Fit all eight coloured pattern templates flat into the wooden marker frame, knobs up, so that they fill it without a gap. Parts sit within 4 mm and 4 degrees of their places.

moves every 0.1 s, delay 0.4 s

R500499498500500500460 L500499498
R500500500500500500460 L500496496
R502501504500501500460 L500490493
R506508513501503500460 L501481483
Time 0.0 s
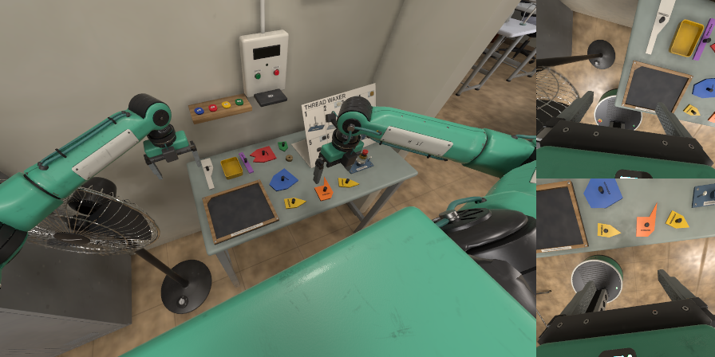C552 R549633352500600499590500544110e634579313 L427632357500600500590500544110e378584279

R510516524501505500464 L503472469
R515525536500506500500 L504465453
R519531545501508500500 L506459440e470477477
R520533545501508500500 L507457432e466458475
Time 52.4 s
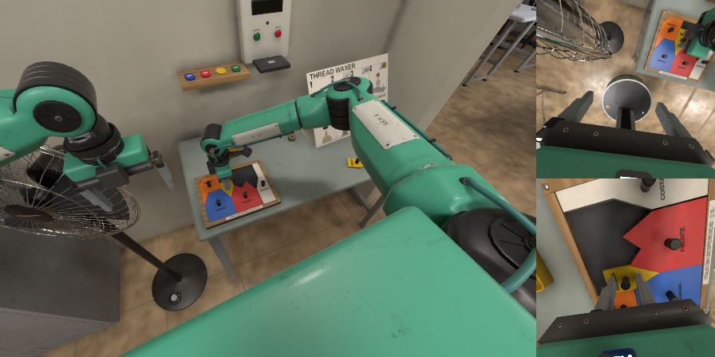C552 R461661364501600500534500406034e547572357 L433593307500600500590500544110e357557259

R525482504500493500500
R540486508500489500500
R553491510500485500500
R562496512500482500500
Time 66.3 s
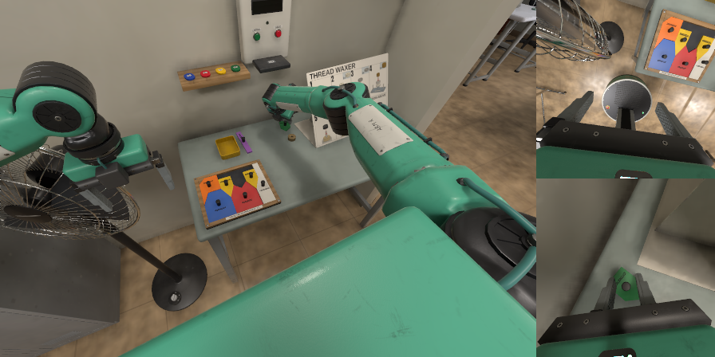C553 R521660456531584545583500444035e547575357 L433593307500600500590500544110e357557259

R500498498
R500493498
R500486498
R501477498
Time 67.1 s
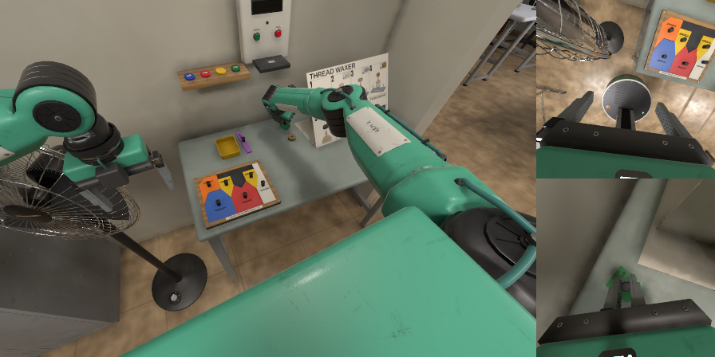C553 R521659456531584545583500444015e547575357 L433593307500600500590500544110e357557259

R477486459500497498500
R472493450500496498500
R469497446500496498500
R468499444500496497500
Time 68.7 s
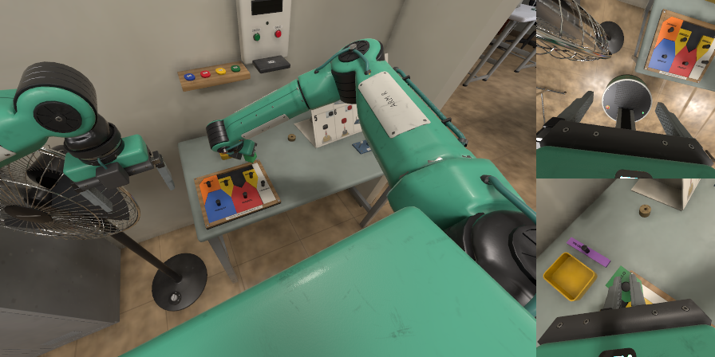C553 R481645388531579553591491460015e545554358 L433593307500600500590500544110e357557259

R498515496
R500512499
R501508499
R501504499
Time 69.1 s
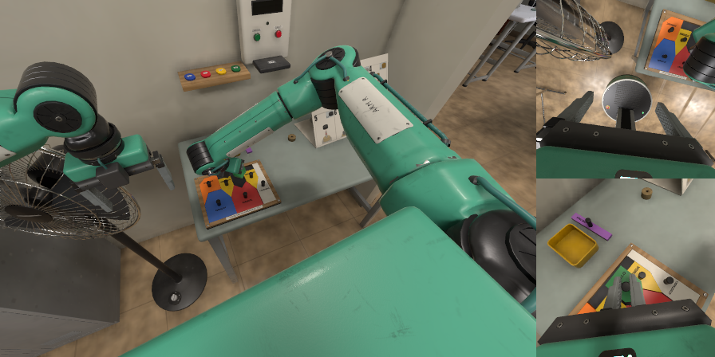C552 R473648373531578555592489464015e535557357 L433593307500600500590500544110e357557260

hold
hold
hold
hold
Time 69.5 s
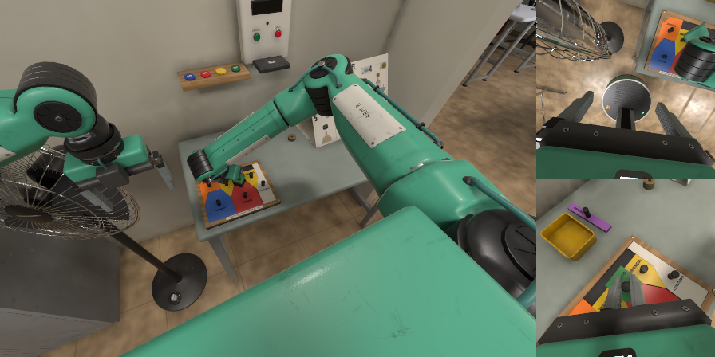C552 R472653372530578555593489464015e533561357 L433593307500600500590500544110e357557259

hold
R501499500
hold
R501499500
R501499500
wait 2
R501501500
R500503501501500499500
R500504501
R500504501
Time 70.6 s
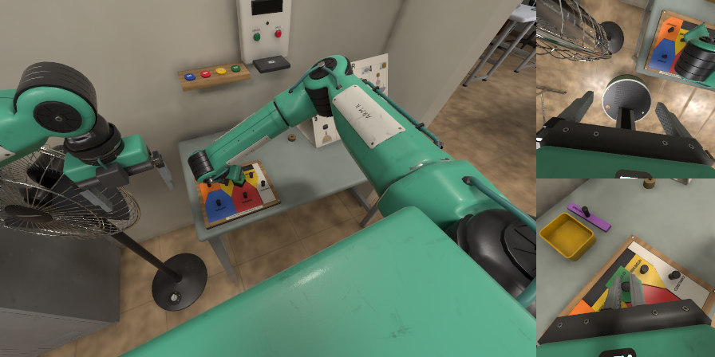C552 R472654372530578555593489464015e534561357 L433593307500600500590500544110e357557259

R500504501
R500504500
R501504499
R501503498
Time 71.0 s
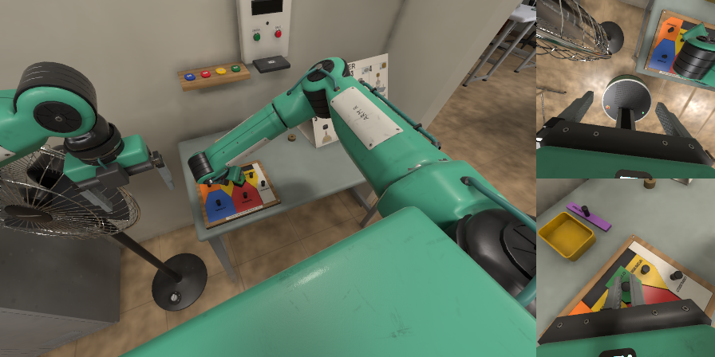C552 R472655373531577555593489464015e533562356 L433593307500600500590500544110e357557259

R501502497
R500500495
R500499494
R500499496
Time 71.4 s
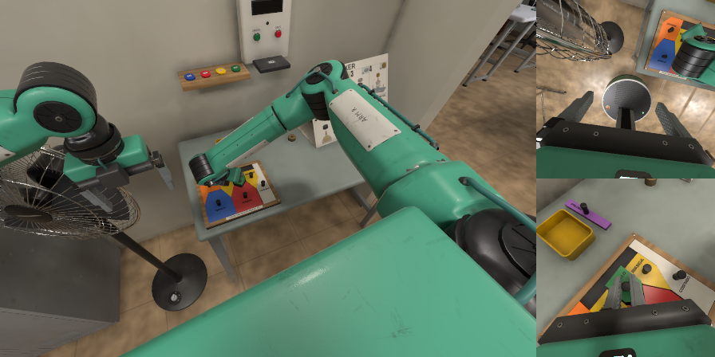C552 R472657373531577556593489464015e532563356 L433593307500600500590500544110e357557259

R501500498
R502502499499500502500
R502503499498500505500
R502504500497500508500
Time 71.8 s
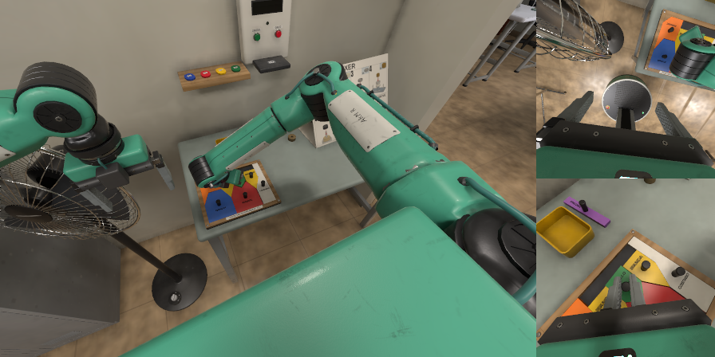C552 R472658372531577556593489464015e532564356 L433593307500600500590500544110e357557259

R502504500496500510500
R502502500497500508500
R502501499
hold
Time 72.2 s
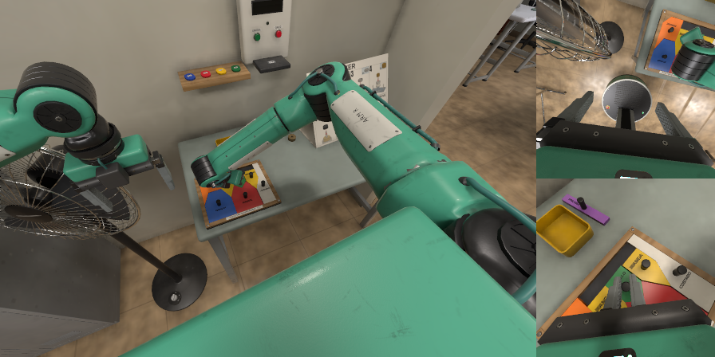C552 R472659372527579554593492464015e534564357 L433593307500600500590500544110e357557259

hold
R501500499500500500520
hold
hold
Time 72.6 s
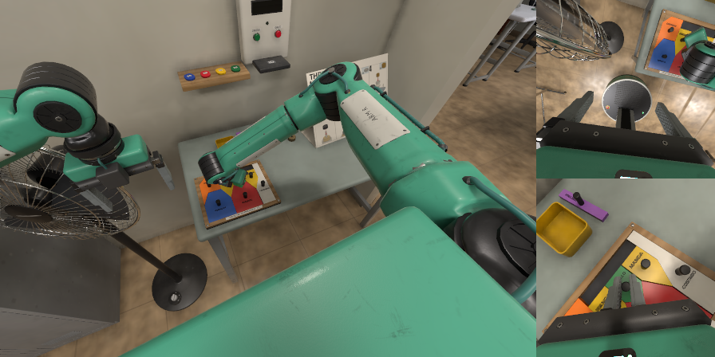C552 R472660372520583551593500464015e540564358 L433593307500600500590500544110e357557259

hold
hold
R500496500
R500493500
